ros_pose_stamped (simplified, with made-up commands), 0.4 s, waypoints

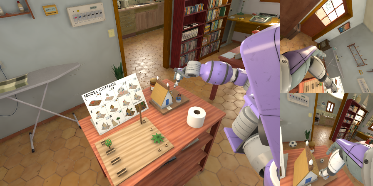R 249 -688 1028, 31 -15 -94, -8 -99 13, 40, tips 15 9 125, 15 84 125, 7 44 74, -10 40 66. L 481 96 1268, 29 -95 -5, -90 -30 31, 96, tips 15 12 123, 21 -106 124, 4 -106 125, -13 -107 122. Base. Camera 379 162 1597, 10 -79 -61, -100 -7 -7
right_pose: {position: {x: 0.2488, y: -0.6885, z: 1.0280}, orientation: {x: 0.984, y: -0.027, z: 0.160, w: 0.071}}
right_gripper: {position: 0.0396}
right_thumb: {thumb_x: 0.0148, thumb_y: 0.0091, thumb_z: 0.1246}
right_index: {index_x: 0.0149, index_y: 0.0840, index_z: 0.1252}
right_middle: {middle_x: 0.0066, middle_y: 0.0436, middle_z: 0.0737}
right_ring: {ring_x: -0.0101, ring_y: 0.0403, ring_z: 0.0661}
left_pose: {position: {x: 0.4805, y: 0.0960, z: 1.2685}, orientation: {x: 0.645, y: -0.333, z: 0.481, w: 0.491}}
left_gripper: {position: 0.0960}
left_thumb: {thumb_x: 0.0150, thumb_y: 0.0120, thumb_z: 0.1231}
left_index: {index_x: 0.0211, index_y: -0.1056, index_z: 0.1242}
left_middle: {middle_x: 0.0040, middle_y: -0.1062, middle_z: 0.1253}
left_ring: {ring_x: -0.0126, ring_y: -0.1069, ring_z: 0.1215}
base: {forward: 0.0000, left: 0.0000, turn_left: 0.000}

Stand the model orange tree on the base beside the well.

right_pose: {position: {x: 0.3336, y: -0.6096, z: 1.0619}, orientation: {x: 0.983, y: 0.141, z: 0.084, w: 0.082}}
right_gripper: {position: 0.0395}
right_thumb: {thumb_x: 0.0151, thumb_y: 0.0084, thumb_z: 0.1245}
right_index: {index_x: 0.0150, index_y: 0.0842, index_z: 0.1252}
right_middle: {middle_x: 0.0066, middle_y: 0.0435, middle_z: 0.0730}
right_ring: {ring_x: -0.0101, ring_y: 0.0404, ring_z: 0.0655}
left_pose: {position: {x: 0.4807, y: 0.0960, z: 1.2688}, orientation: {x: 0.645, y: -0.333, z: 0.481, w: 0.492}}
base: {forward: 0.0001, left: 0.0001, turn_left: 0.000}
